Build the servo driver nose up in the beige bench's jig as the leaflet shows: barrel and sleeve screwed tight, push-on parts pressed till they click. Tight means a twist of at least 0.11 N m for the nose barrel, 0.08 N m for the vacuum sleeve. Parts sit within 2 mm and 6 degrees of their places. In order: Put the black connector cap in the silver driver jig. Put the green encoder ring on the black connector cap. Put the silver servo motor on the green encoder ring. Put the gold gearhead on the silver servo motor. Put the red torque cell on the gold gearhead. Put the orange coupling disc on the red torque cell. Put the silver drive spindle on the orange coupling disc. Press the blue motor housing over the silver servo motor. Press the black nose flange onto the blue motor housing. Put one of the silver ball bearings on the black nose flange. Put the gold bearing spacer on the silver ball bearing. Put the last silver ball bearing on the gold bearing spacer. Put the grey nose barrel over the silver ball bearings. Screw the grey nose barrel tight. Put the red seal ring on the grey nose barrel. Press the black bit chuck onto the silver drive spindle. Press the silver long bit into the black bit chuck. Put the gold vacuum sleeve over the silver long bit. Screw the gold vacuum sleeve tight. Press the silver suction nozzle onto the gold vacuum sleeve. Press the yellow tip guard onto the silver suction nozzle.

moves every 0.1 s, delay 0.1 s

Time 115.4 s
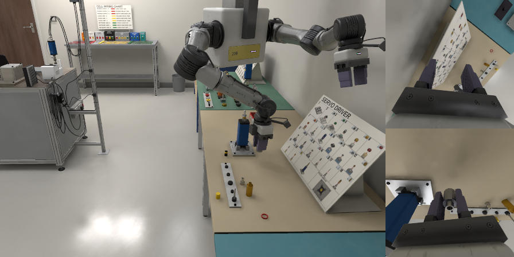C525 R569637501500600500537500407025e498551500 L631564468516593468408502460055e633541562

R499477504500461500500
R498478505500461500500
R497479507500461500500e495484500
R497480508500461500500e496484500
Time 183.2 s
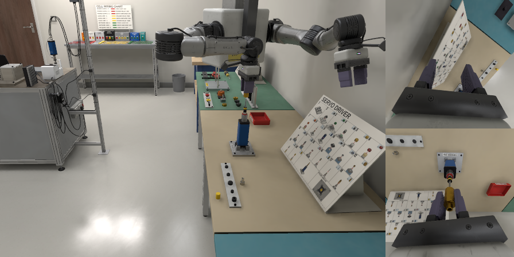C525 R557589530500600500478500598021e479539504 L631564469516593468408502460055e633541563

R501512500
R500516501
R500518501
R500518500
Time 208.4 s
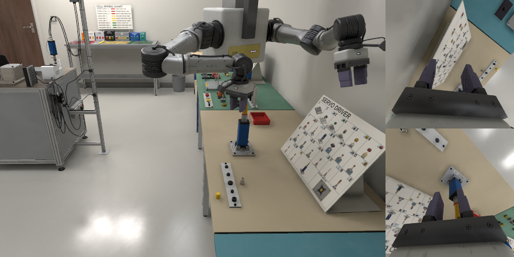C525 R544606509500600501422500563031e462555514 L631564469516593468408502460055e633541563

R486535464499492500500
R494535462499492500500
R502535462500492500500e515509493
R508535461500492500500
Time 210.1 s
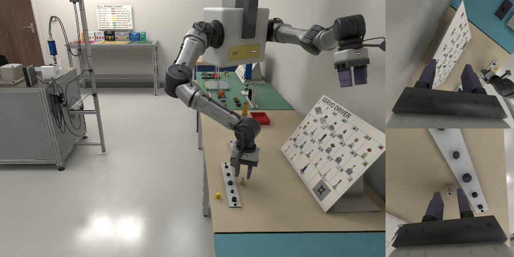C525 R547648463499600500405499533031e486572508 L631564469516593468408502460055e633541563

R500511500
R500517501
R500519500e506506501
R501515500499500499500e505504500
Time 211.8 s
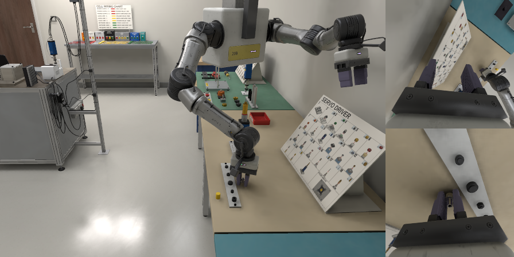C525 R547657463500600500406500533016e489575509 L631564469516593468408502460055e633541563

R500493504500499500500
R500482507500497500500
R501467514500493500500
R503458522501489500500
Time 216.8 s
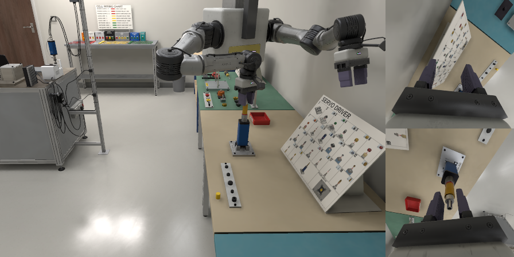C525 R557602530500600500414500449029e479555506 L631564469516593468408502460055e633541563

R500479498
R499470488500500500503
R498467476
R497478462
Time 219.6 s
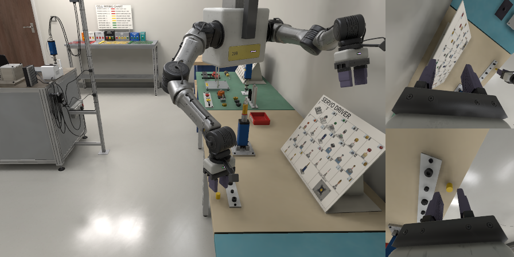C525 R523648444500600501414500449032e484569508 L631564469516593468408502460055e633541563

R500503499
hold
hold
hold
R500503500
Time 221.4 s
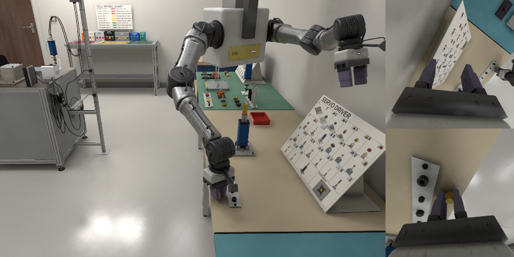C525 R523656444500600500414500449015e488574508 L631564469516593468408502460055e633541563

hold
hold
R501490502
R503479506
R507470519
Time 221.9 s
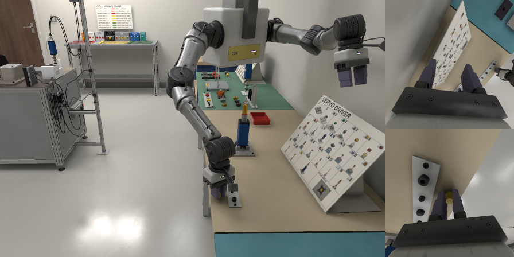C525 R523653444500600500414500449015e485572508 L631564469516593468408502460055e633541563

R512467533
R516467541
R517467543e475480505
R517468543
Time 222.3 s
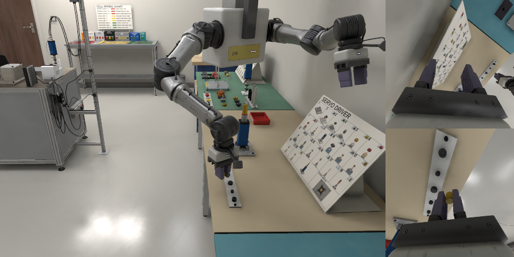C525 R529639459500600499414500449015e471563511 L631564469516593468408502460055e633541563

R518468543
R518469544
R518468544
R517468543
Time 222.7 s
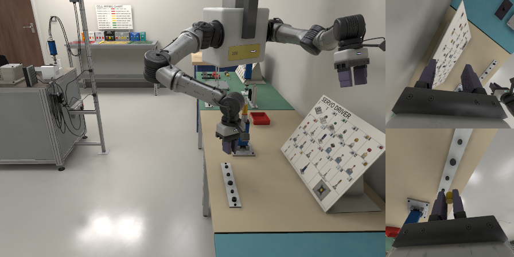C525 R536625478500600499414500449015e465558513 L631564469516593468408502460055e633541563

R517468543
R517469543
R518468543e506490495
R519468543
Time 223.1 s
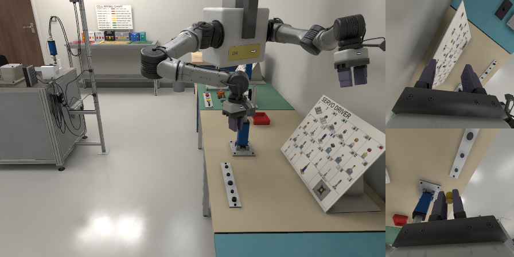C525 R543611497500600499414500449015e464554512 L631564469516593468408502460055e633541563

R518468543
R518468544
R518468543
R517472542
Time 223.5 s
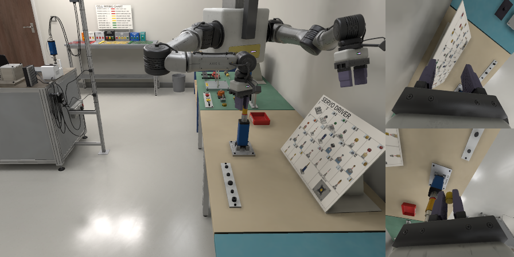C525 R551597516500600499414500449015e471551509 L631564469516593468408502460055e633541563

R516478538
R512493527
R507505514
R502507505
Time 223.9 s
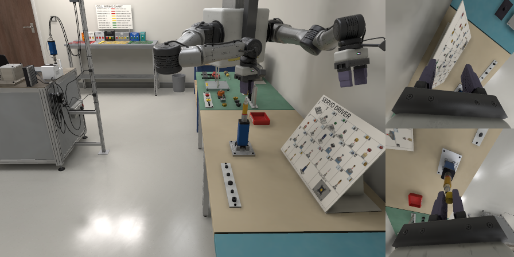C525 R557590529500600500414500449015e479551505 L631564469516593468408502460055e633541563

hold
hold
hold
hold
R500503500
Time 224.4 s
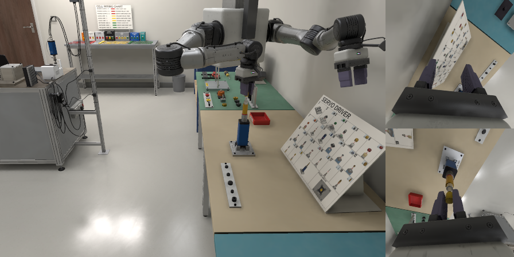C525 R557592530500600500414500449015e479551505 L631564469516593468408502460055e633541563

R500506500
R500510500
R500513500
R500512501
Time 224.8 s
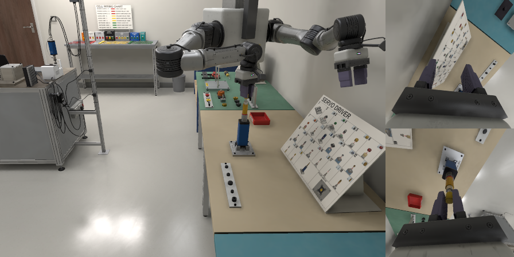C525 R557596530500600500414500449015e479553506 L631564469516593468408502460055e633541563

R500509501
R499507501
R499508501
R499508501
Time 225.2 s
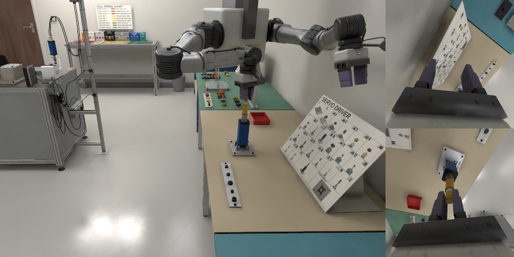C525 R557597530501600500414500449015e478554506 L631564469516593468408502460055e633541563

hold
hold
R500504501
R500501500500500501513
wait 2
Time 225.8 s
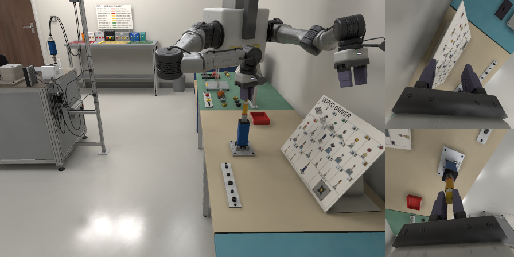C525 R557597530500600500414500449015e479554506 L631564469516593468408502460055e633541563

R500500500
hold
hold
R500491500
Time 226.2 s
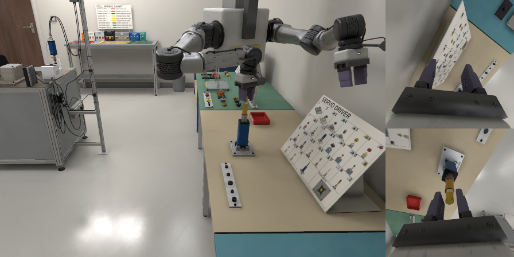C525 R557598530500600500414500449028e479554506 L631564469516593468408502460055e633541563

R499481500500500500522e499486498
R496468497
R489462493
R476473486
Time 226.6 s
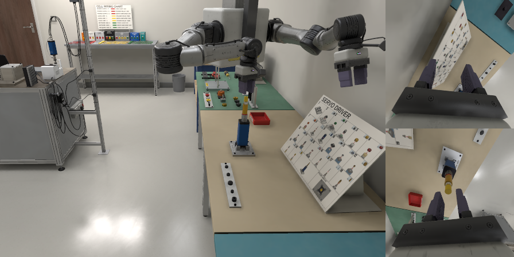C525 R555585529500600500414500449028e476547506 L631564469516593468408502460055e633541563

R464490479
R458502475
R458509475
R458511475
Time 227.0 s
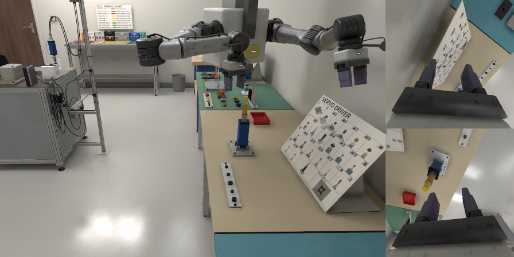C525 R538584518500600500414500449050e456545516 L631564469516593468408501460055e633541563

R458510475
R457510474
R458510475
R462510477
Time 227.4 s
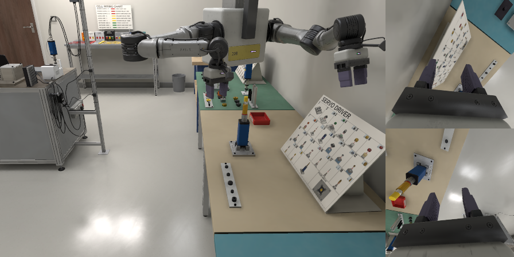C525 R519589507500600500414500449050e441543530 L631564469516593468408501460055e633541563

R466508480
R475506485
R485503491
R494502496
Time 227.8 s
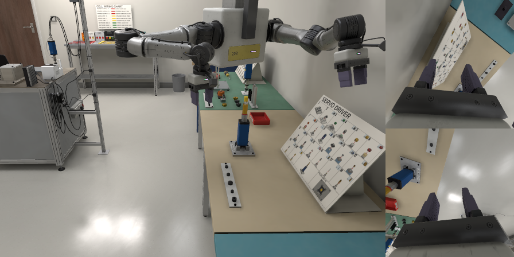C525 R508591501500600500414500449050e435541537 L631564469516593468408502460055e633541563

hold
hold
hold
hold
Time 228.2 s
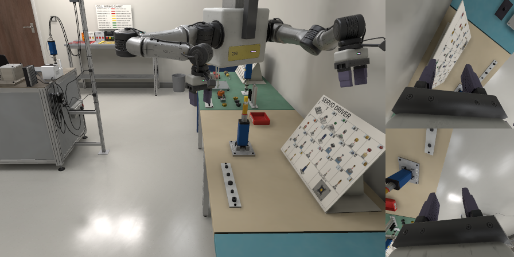C525 R507592500500600500414500449050e435541537 L631564469516593468408502460055e633541563

hold
hold
hold
hold
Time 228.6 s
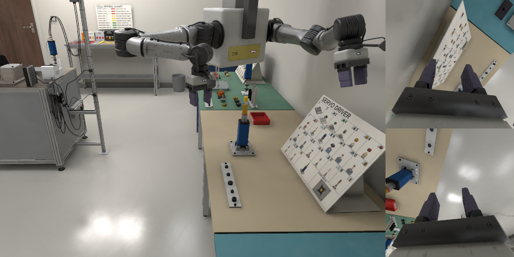C525 R508592500500600500414500449050e435541537 L631564469516593468408502460055e633541563

hold
hold
hold
hold
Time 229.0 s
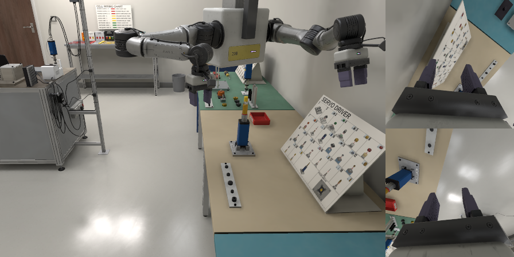C525 R508592500500600500414500449050e435541537 L631564469516593468408502460055e633541563

done
